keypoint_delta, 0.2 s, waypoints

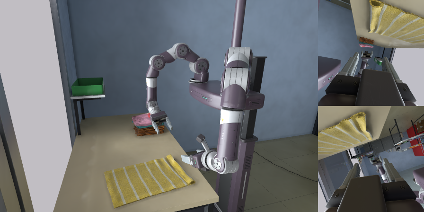R 32 465 1025, 36 41 -84, 93 -17 32, 70. L 144 464 747, -35 40 85, -91 7 -41, 70. Base. Camera 639, 0 30 95, 100 0 0

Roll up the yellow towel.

R499505500501500500501499500 L501505500499500500499500500 B500500500
